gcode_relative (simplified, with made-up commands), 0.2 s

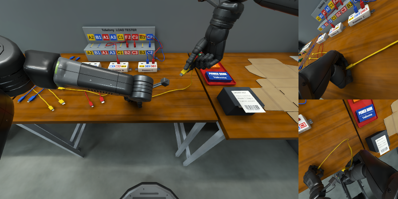R 542 -141 197, -32 65 -69, 29 -63 -72, 0, tips 14 37 124, 16 55 126, 6 45 63, -10 42 56, -22 42 51. L 540 59 -4, 0 0 -100, -89 -46 0, 2, tips 17 -33 107, 18 -58 108, 6 -43 74, -10 -40 66, -22 -39 60. Base. Head 0 36. Camera 200 -1 425, 65 0 -76, 0 -100 0

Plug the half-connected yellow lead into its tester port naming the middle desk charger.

T2 G91 G1 X0.0 Y0.0 Z0.0 A0.0 B0.0 C0.0 S0.0
T2 M100 (thumb) 0.0 -3.3 0.0
T2 M100 (index) 0.4 2.8 -0.1
